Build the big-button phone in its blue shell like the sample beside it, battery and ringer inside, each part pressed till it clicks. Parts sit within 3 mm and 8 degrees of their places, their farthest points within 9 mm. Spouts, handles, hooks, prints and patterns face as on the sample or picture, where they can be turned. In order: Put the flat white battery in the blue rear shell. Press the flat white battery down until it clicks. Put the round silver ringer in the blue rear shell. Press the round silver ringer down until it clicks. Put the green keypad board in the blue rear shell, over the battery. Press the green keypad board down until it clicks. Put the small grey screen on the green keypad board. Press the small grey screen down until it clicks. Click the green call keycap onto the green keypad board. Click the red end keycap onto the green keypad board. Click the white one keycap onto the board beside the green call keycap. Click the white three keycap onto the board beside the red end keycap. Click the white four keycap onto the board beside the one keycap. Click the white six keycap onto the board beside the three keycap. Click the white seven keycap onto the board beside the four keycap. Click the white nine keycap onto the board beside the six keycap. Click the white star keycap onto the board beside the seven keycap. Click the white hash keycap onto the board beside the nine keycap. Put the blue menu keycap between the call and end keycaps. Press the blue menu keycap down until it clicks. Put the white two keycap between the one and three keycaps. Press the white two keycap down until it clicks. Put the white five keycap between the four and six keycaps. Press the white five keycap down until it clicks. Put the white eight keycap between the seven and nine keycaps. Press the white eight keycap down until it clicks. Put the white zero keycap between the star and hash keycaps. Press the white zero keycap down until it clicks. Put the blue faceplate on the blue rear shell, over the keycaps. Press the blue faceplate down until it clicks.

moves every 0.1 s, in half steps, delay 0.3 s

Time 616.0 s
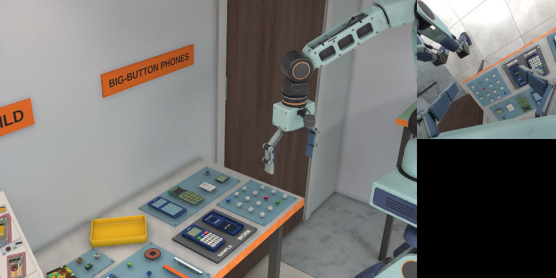C526 R555667553502600501418502443138e632561567

hold
B500502500
B499505500
B498511500
B497517500
B496522500
B495526500
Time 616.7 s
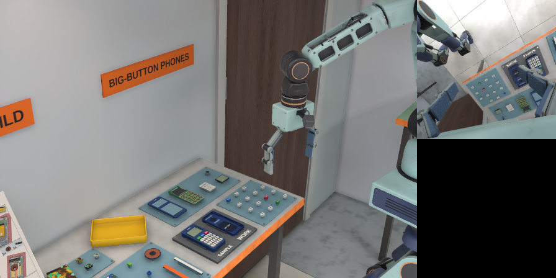C526 R554667551502600501418502443138e631561565

B494529500
B494532500
B494535500
B493536500
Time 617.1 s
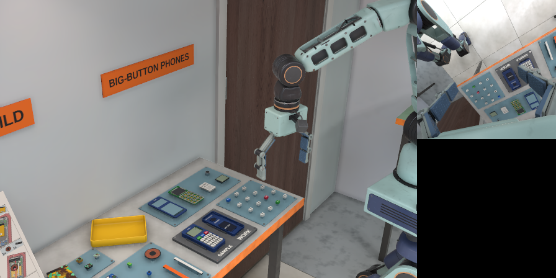C526 R547667542502600501418502443138e624561556

B493537500
B493536500
B494534500
B494532500
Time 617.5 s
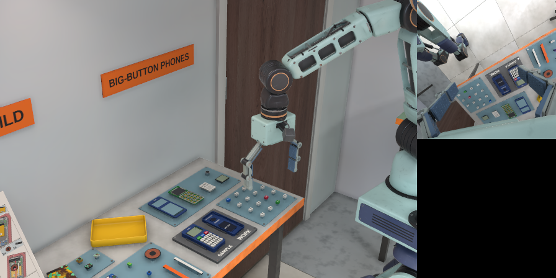C526 R537667530502600501418502443138e614561544

B494529500
B495525500
B496520500
B497516500
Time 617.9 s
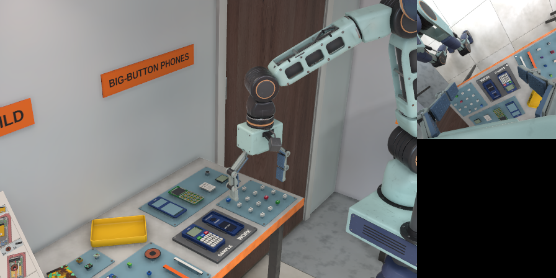C526 R528667518502600501418502443138e606561532

B498510500
B499505500
hold
hold
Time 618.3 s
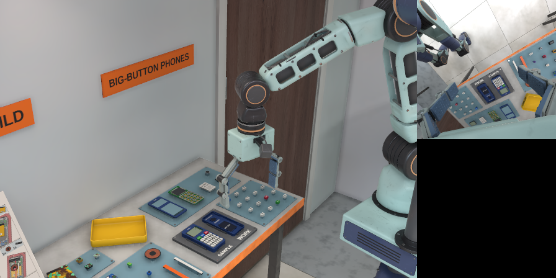C526 R524667512502600501418503443138e601561527

hold
hold
R499504516500498500500
R496506539500496500500
R494512566500492500500
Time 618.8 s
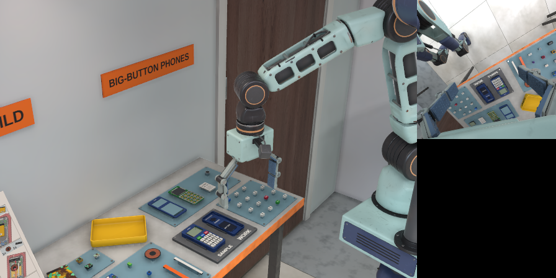C526 R524667512502600501418502443138e601561526

R491514584500490500500
R491516593498490500500
R491518593498490502500
R491518593500488502500
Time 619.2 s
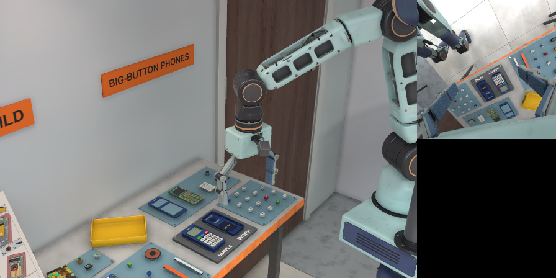C526 R523669522502600501421502439138e600561529

R490516591502488502500
R490516591502490500500
R491516595500490500500
R491516593500490502500
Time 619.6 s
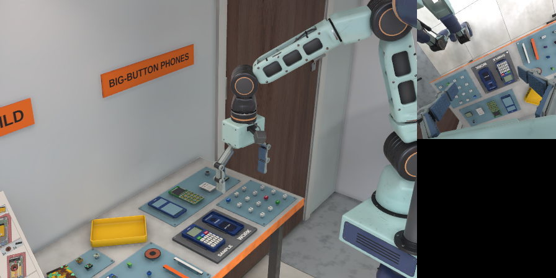C526 R521672542501600500426501433138e597562533

R492516588500490502500
R492512574500492502500
R495510556500494500500
R498506535502496500500
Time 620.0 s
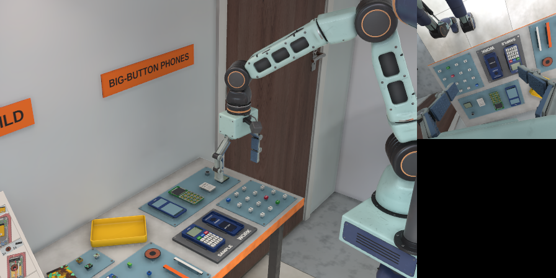C526 R519676563501600500432500427138e591565539

R497504519502498502500
R497500509
R500500502
hold
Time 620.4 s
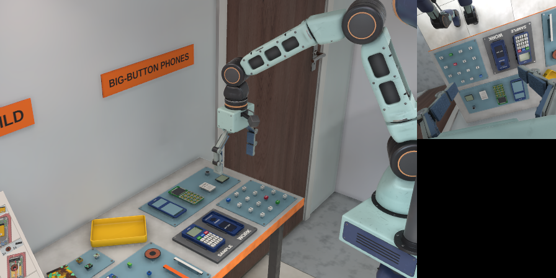C526 R518678573501600499435500424138e588566542

hold
R497506505500492500460
R494512511500484500460
R489520520500474498460
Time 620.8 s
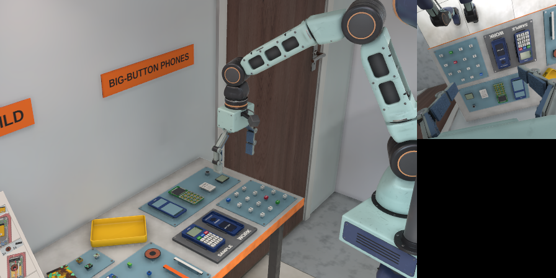C526 R518678574500600500435500424138e588566542

R484524527500466500460
R482528529500462500460
R484528527500462500460
R484528527500462500466
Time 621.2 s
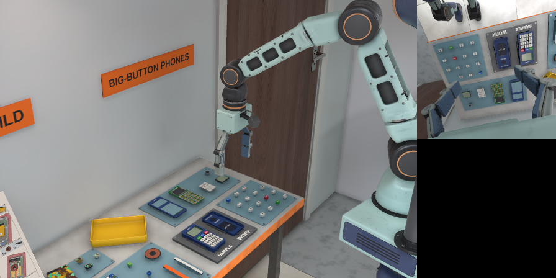C526 R516681577500600500447500415114e584569546

R482528529500462502500
R484528529500464502500
R484528529500464500500
R484528529500462500500
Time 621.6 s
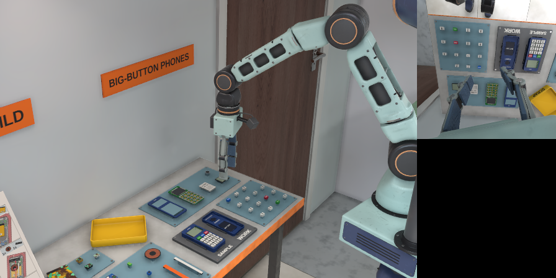C526 R512687583500600500474500404058e579573551

R482528527500462500500
R484526529502462502500
R484528527500462502500
R484528527500462500500e479526522
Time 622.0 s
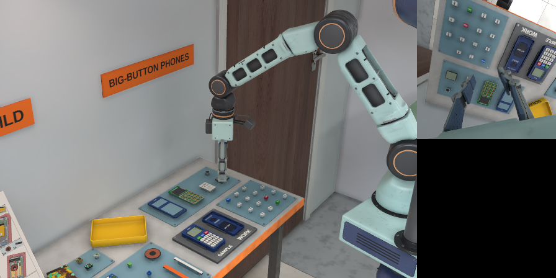C526 R509693590501600499502499400058e575578557

R484528529500462500500
R482528527500462500500
R484528529500464502500
R484528529500464502500
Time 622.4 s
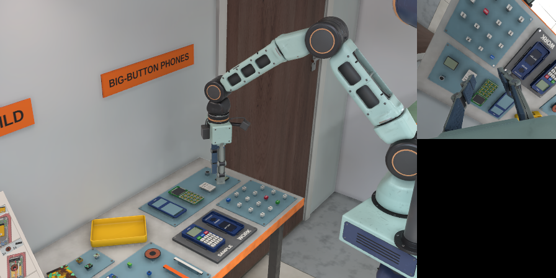C526 R505700596501600500531499405058e571584563

R482528529502462500500
R482528527500462500500
R484528527500464500500
R490522524500470502500
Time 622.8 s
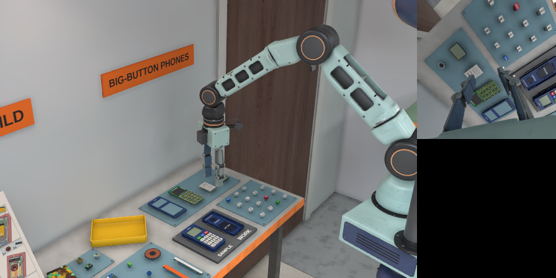C526 R502706602500600500556500417058e567590569

R491516518500476502500
R494510511500486502500
R497506505502492500500
hold
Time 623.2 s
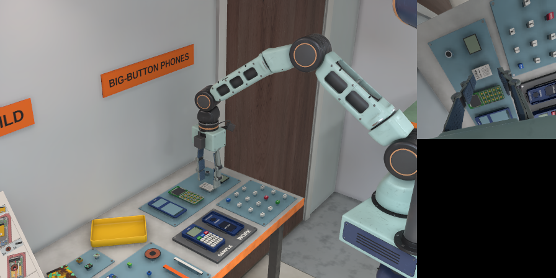C526 R499711607500600500575500434058e566596575

hold
R500500500
hold
R500502500
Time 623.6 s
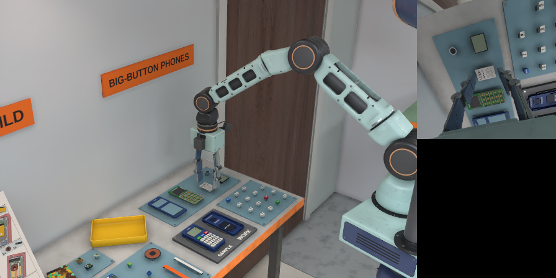C526 R498712609500600500578500438058e565597575

R498508502498500500500
R499514504
R501516504498500500500
R500514500
R500508500
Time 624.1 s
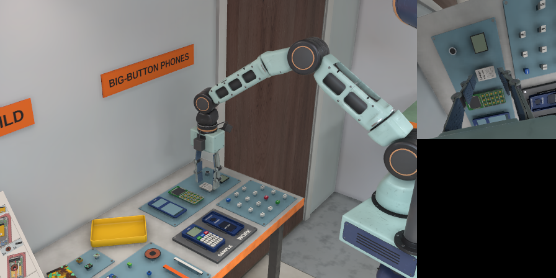C526 R498714609500600500578500438058e565598576

R500504500
hold
hold
hold
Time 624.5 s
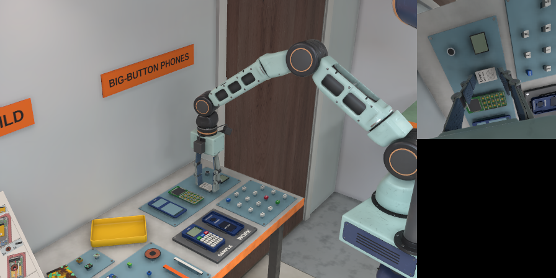C526 R498716609500600499578499438058e564599577

R500500500500500500485
hold
hold
hold
hold
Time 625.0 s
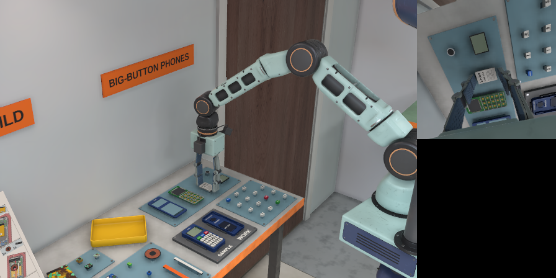C526 R498716609500600499578499438048e564599577

R500500500500500500493
R500490500500500500504
R500472500
R504462487
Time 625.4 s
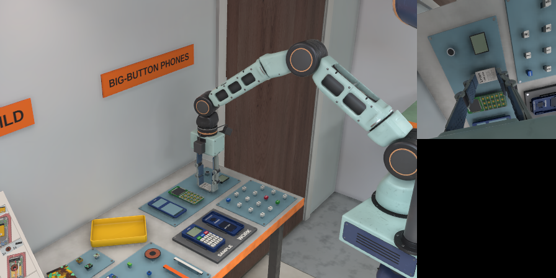C526 R498716609500600499578499438047e564599577

R509464470
R515476445
R520490424
R526498409
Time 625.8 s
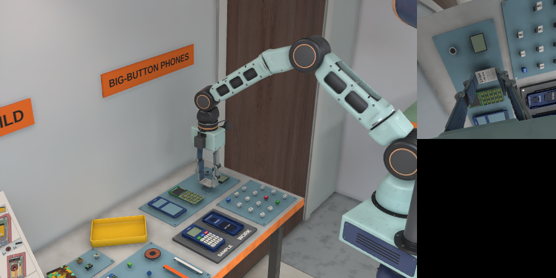C526 R499709606500600499578500438047e567594574

R527498406
R527498406
R527500406
R526500409
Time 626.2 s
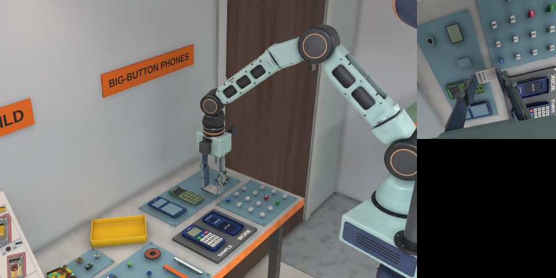C526 R504708588500600500578500438047e570585565

R526500409
R525504415
R520514434
R513520455
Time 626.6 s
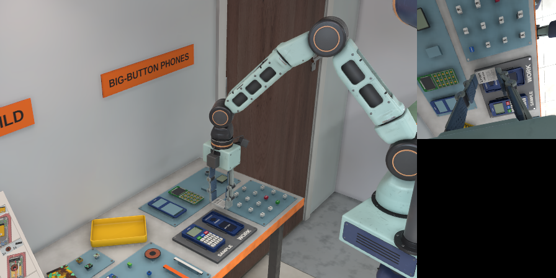C526 R510708568500600500578500438047e573578556

R508522472
R504520485
R501514496498500500500
R500508500
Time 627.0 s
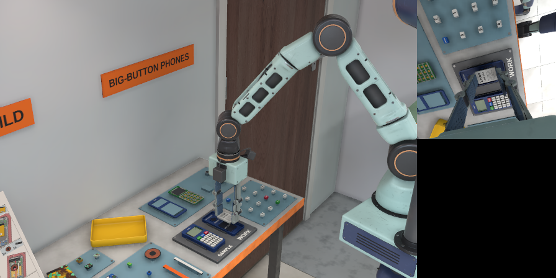C526 R513711557500600500578500438047e573577551

hold
R500500500
hold
hold
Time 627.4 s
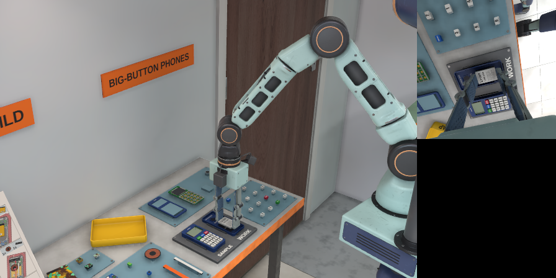C526 R513714556500600499578499438047e572578552

R500504500502500500500
R500508500
R500508500
R500506502
hold
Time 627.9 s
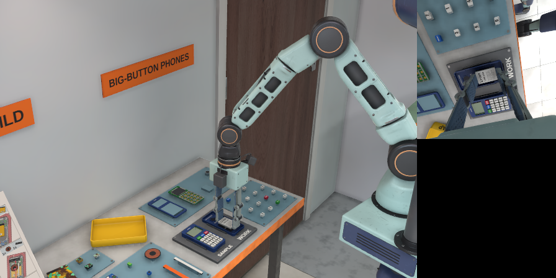C526 R513714556500600499578500438047e571579551

R500502500
hold
hold
hold
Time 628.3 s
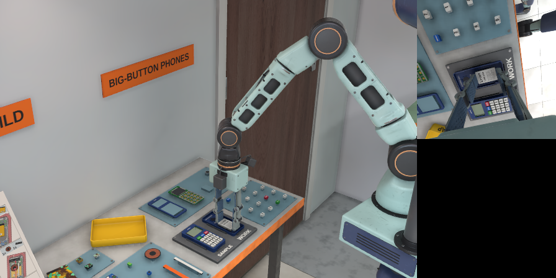C526 R513715556500600500578500438047e571579551

R500500500500500500511
hold
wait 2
R500498500
R500496500
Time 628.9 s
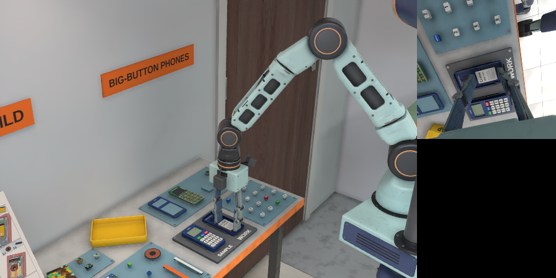C526 R513715556500600500578500438058e571579551

R500494500
R500494500
hold
hold
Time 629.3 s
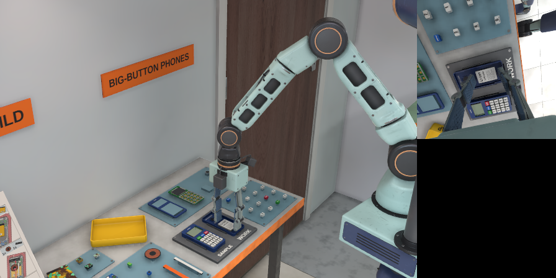C526 R513714556500600500578500438058e571579551

hold
R500500500500500500460
R500500500500500500460
R500500500500500500460
R500500500500500500460
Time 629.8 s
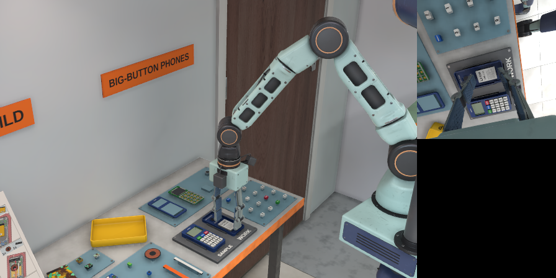C526 R513714556500600500578500438056e571579551

R500500500500500500467
hold
hold
hold
